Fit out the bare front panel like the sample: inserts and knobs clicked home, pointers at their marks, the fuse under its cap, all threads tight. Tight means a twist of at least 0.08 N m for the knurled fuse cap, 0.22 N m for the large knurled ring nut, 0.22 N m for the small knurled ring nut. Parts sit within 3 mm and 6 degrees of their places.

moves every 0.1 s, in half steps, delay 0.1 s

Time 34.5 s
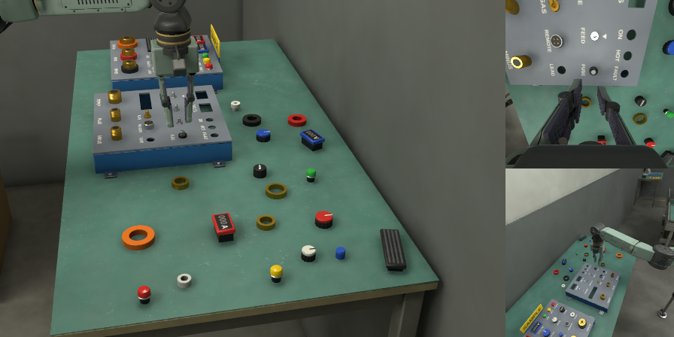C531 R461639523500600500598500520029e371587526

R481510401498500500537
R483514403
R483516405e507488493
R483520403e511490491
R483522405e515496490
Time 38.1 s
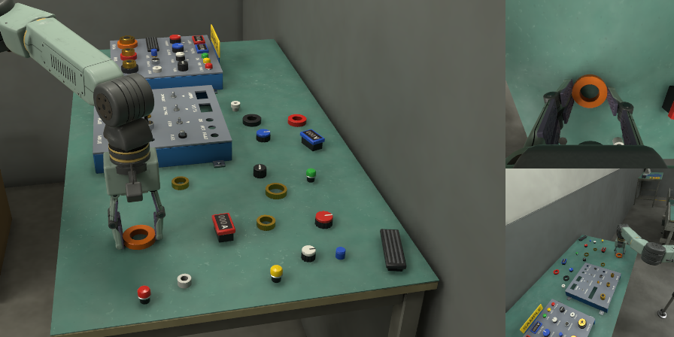C531 R449662461500600499598500520053e381589520

R487448543
R482448564
R481454578
R477460590
R477466590
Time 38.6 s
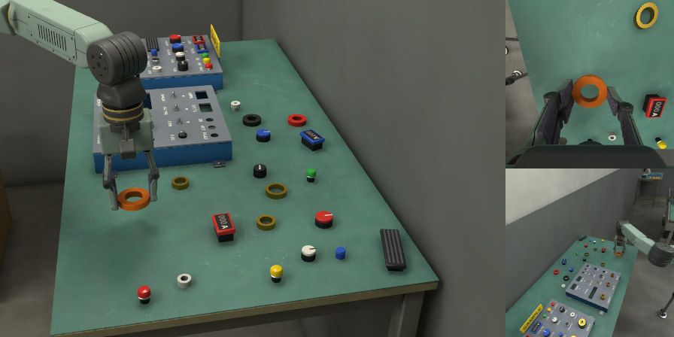C531 R445649474501600499598499520053e370584526

R477472594
R475476596
R475480594
R477482592
R477482594
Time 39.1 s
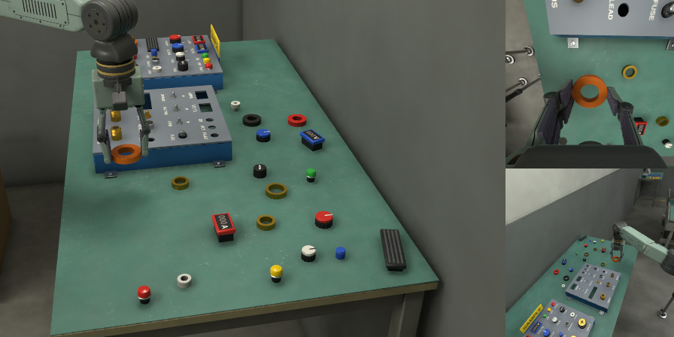C531 R439642499501600499598500520053e355582533

R475484594
R475488596502500500500
R474490598
R475492596
R474492598
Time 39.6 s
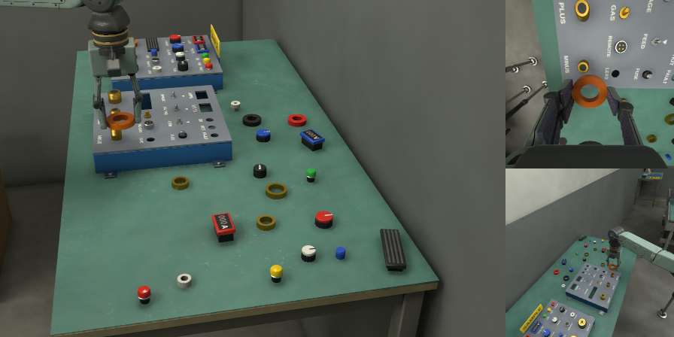C531 R432638525500600499598500520053e343583537

R475496596
R475498596
R477500596
R477502594
R475508594
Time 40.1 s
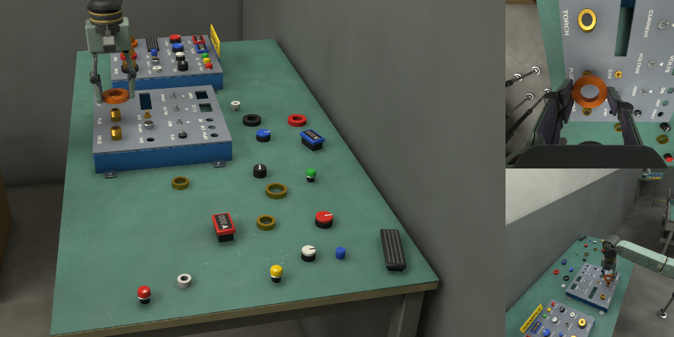C531 R426637551500600499598500520053e337585538

R478514588
R481520572
R488522553
R492520531
R496518514
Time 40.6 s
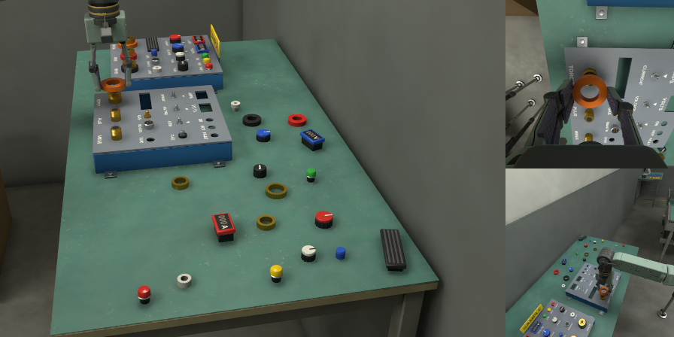C531 R420641572500600499598500520053e336589539

hold
hold
hold
hold
R502502502
R502506504
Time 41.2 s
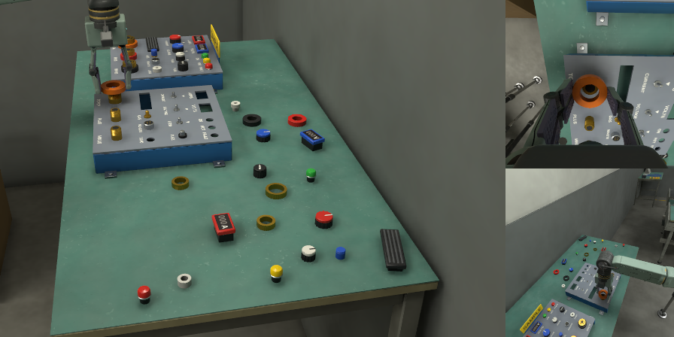C531 R420643573500600500598500520053e337590539

R502510502
R500510502
R500512500
R500514500
R500518500
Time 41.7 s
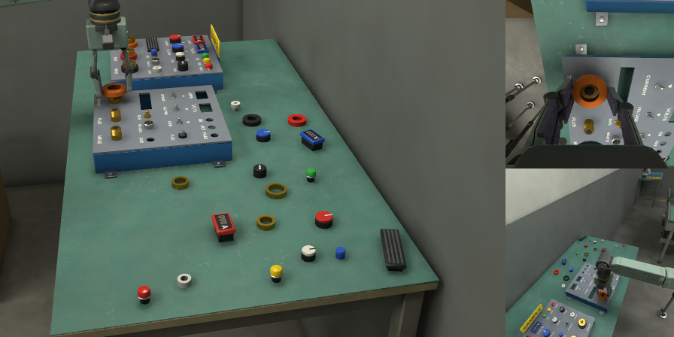C531 R420646574500600500598500520053e337592540

R500518500
R500516500
R500516500
R500512500
hold
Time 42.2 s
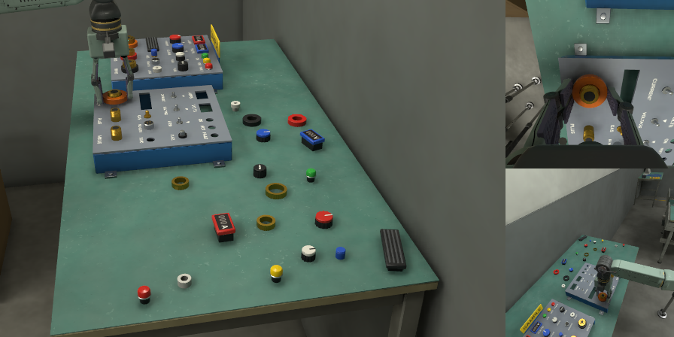C531 R420650574500600500598500520053e336594540

R500502500
hold
hold
R500502500500500500512
hold
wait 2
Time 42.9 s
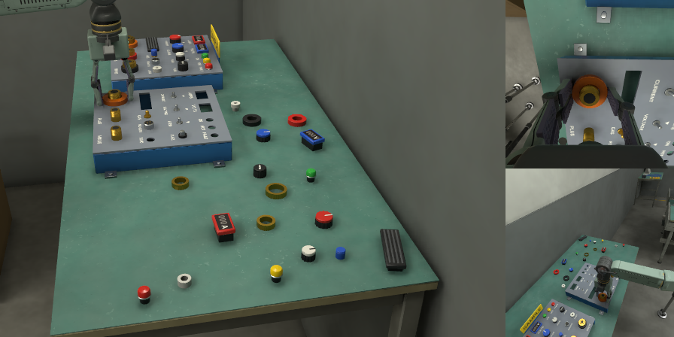C531 R420651574500600500598500520063e336594540

hold
hold
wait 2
R500486500
R500470500
R500454500
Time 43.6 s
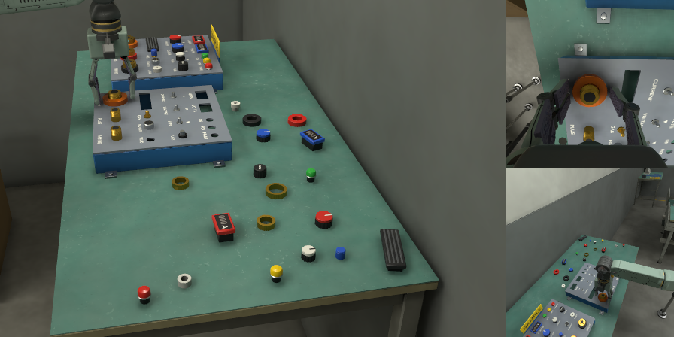C531 R420649574500600500598500520066e336594540

R500448500
R500452500
R500464500
R500482500
hold
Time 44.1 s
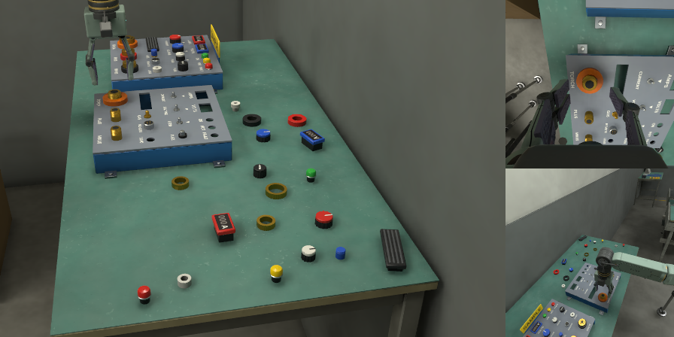C531 R420637574500600500598500520066e337588539

hold
hold
B503499500
B513498500
B527496500
B541494501
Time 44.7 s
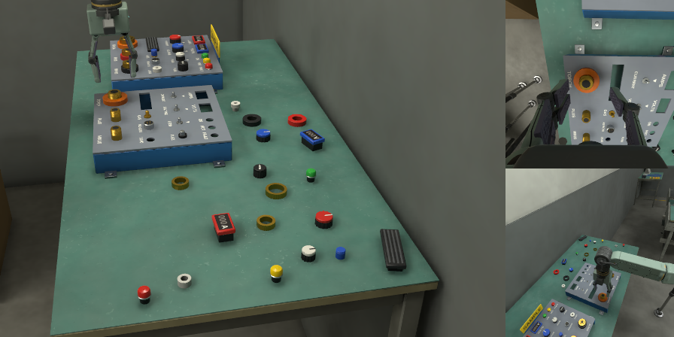C531 R423637575501600500598499520066e339588539

B551492501
B558490501
B561490501
R502502500 B558491501
B552492501
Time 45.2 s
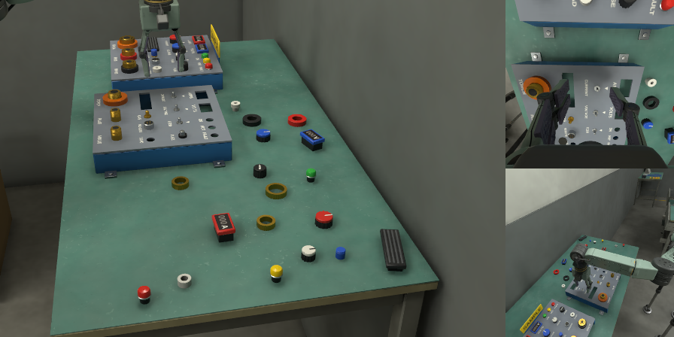C531 R454637587500600500598500520066e371588551

B543493501
B530495500
B516497500
hold
hold
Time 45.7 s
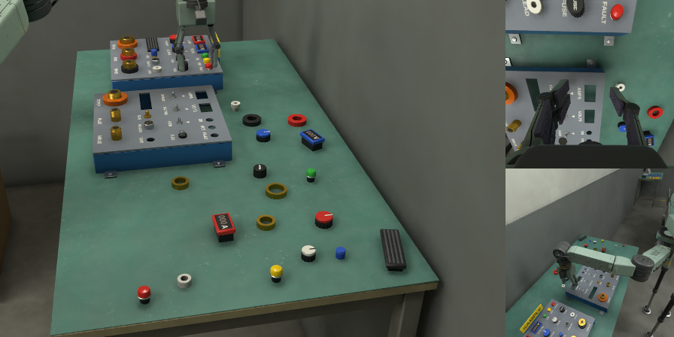C531 R467637592500600500598500520066e384588556

hold
hold
hold
hold
hold
R501488492500500500480
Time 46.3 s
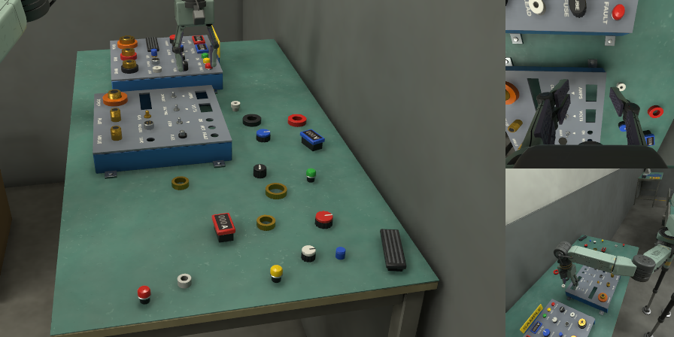C531 R466637592500600500598500520066e384588556

R502478480
R507474457
R510480435
R514486413
R516490401500498500500
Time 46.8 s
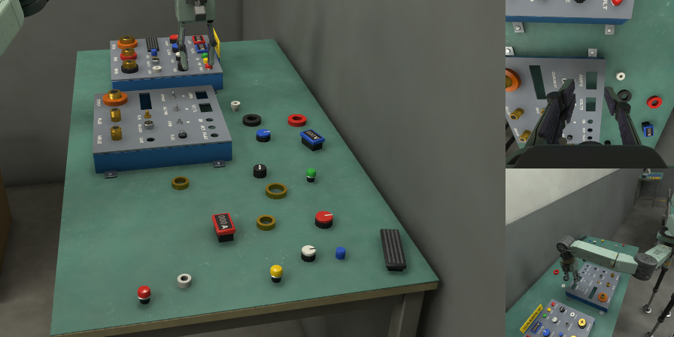C531 R468632581501600500598499521046e382584555

R516496397
R516502399
R518504395
R518506395
R518508395
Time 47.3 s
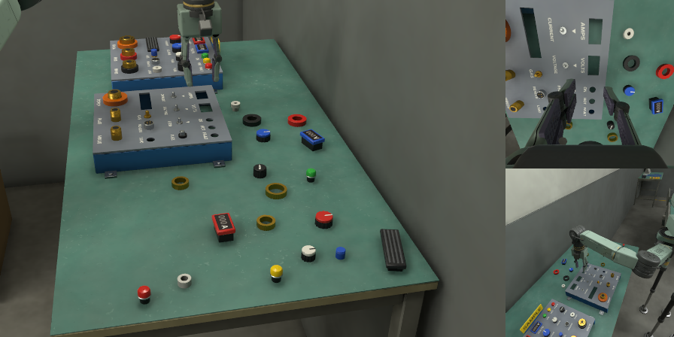C531 R472632556501600501598499521046e382581554

R518510399498498500500
R516512399
R516512395
R516514399
R516516399
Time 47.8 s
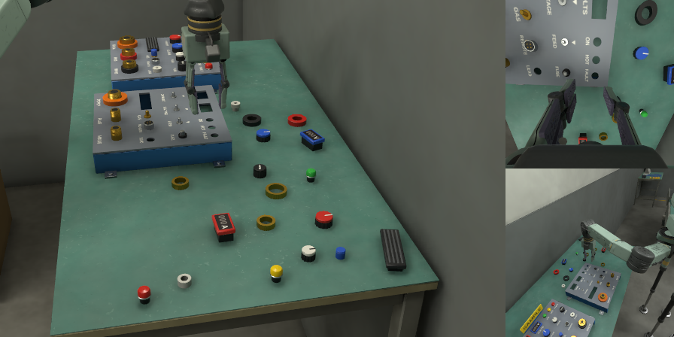C531 R476634528501600501597499522046e389579553

R518518399
R518518397
R516520399498498500500
R516522399e565514479
R516524399e573530478
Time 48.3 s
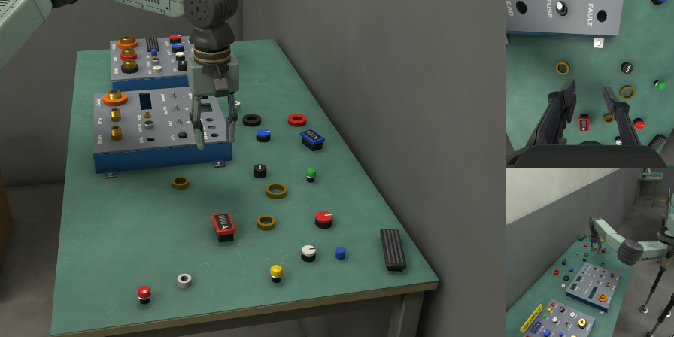C531 R481640498501600500597499523046e407579547

R516526401e572526472
R515532403500500500500
R515534409
R513534425
R511534443498498500500
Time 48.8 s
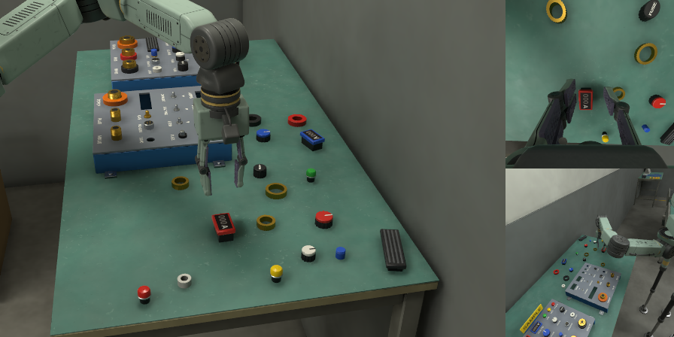C531 R485648473500600500597500523046e425583538

R506530464
R502524484
R501512494
R500504500
hold
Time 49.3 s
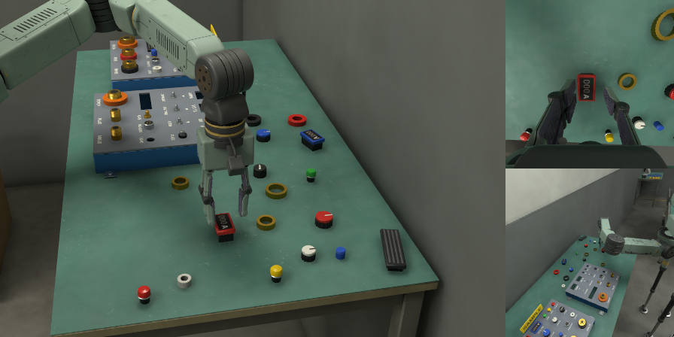C531 R486654466500600500597500524046e429585536

hold
R496504498
R492510497
R494514497
R498514500
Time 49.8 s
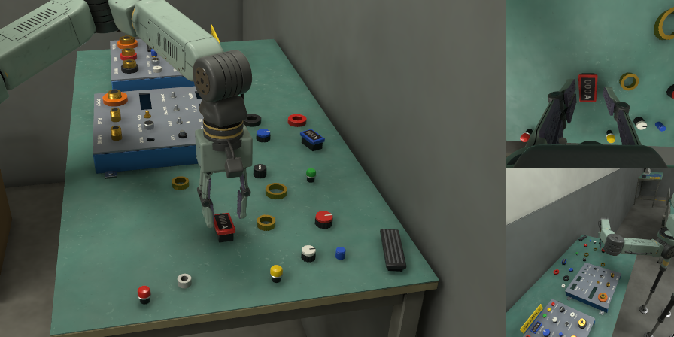C531 R485655466500600500597500524046e429586536

R500514500
R500512500
hold
R500502500
R500500500500500500460
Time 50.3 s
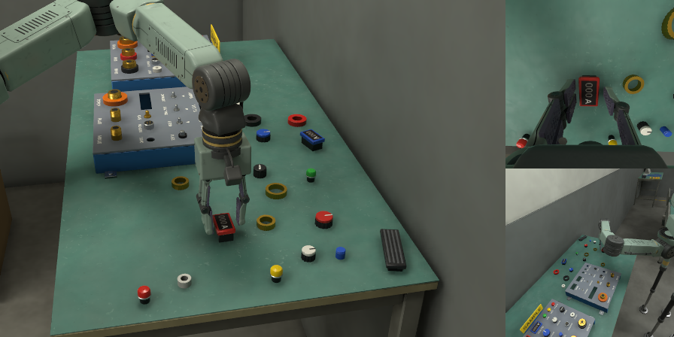C531 R485658466500600500597500524046e429587536

R500500500500500500460
R500500500500500500460
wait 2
R500500500500500500460
R500500500500500500462
hold
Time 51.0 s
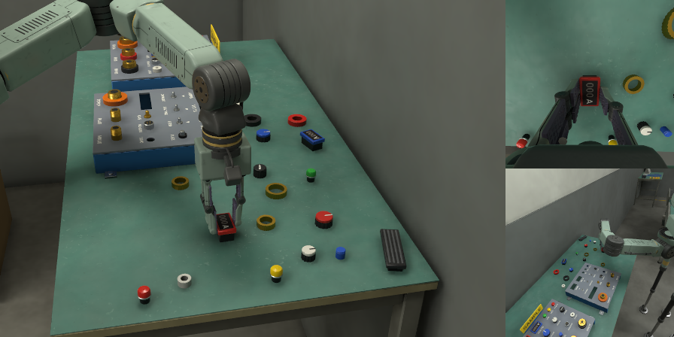C531 R485658466500600500597500524032e429587536

hold
hold
hold
hold
R500486502
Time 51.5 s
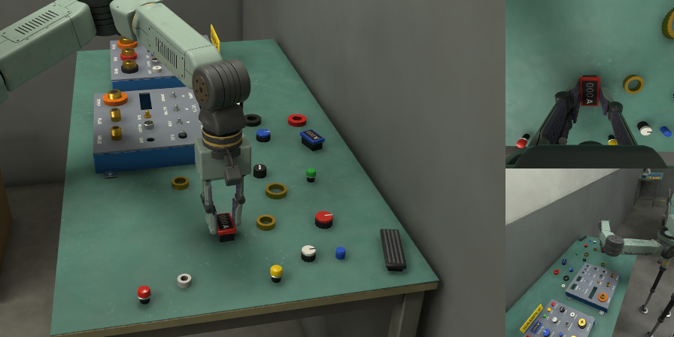C531 R485658466500600500597500524031e429587536

R499470508
R495458528500502500500
R492452551
R489452573
R487454591
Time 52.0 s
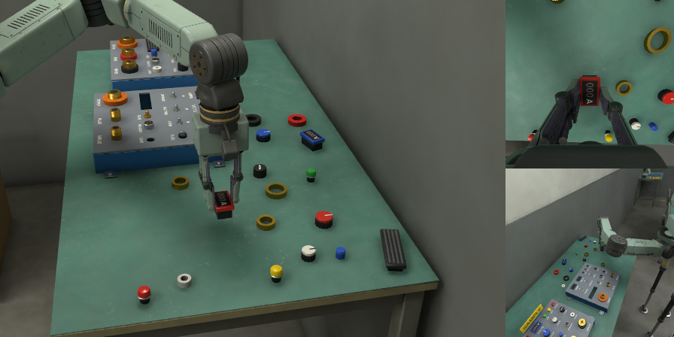C531 R484649474501600500597500523031e424584539

R487462597
R486464603502502500500
R486468605
R485472607
R485476607
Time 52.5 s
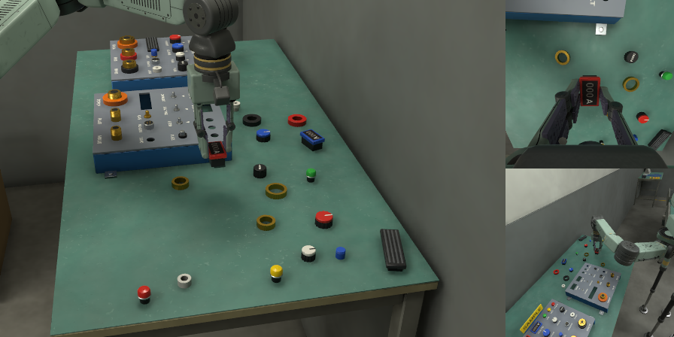C531 R480639500501600500597499522031e406581548

R488478605500502500500
R486480605
R486484605
R485484609
R485486607
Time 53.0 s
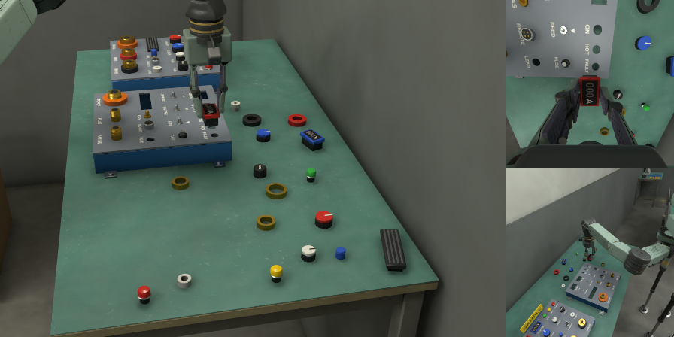C531 R476634529501600499598500521031e391583553

R485488609502502500500
R486492605
R485494607
R485498607
R485504609
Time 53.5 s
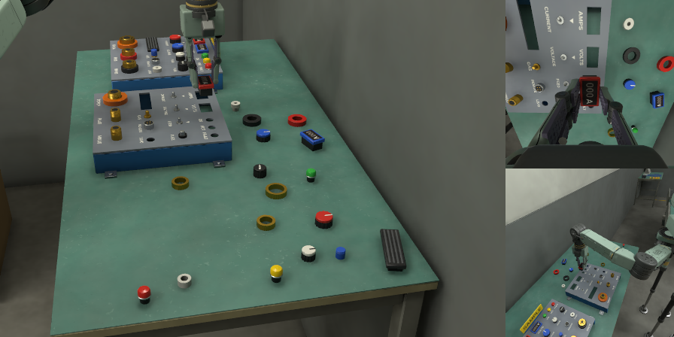C531 R473631558500600499598500520031e384585555

R486512605502502500500
R487522597
R491534579
R494546550
R498550518502502500500
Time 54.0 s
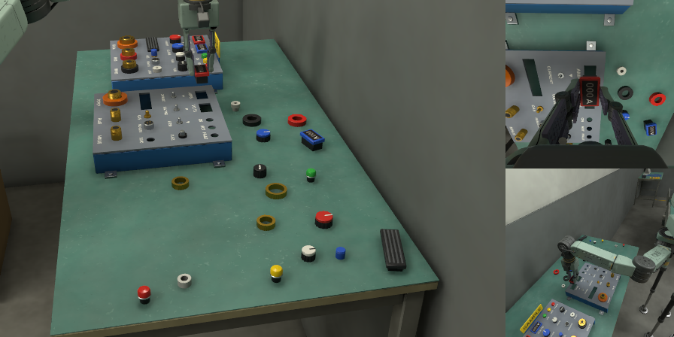C531 R469637583500600499598500520031e384589556

R500540504
R502526500
R502512498
hold
hold
